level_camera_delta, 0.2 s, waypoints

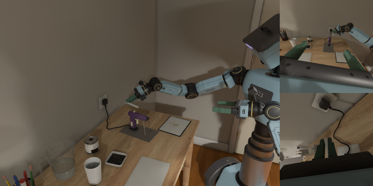R -91 559 1159, -86 49 -16, 30 73 61, 10. L 340 421 800, -86 13 49, 51 18 84, 110. Camera 722, -1 40 92, 100 3 0

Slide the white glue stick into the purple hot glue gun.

R462503516502500504490 L500500500
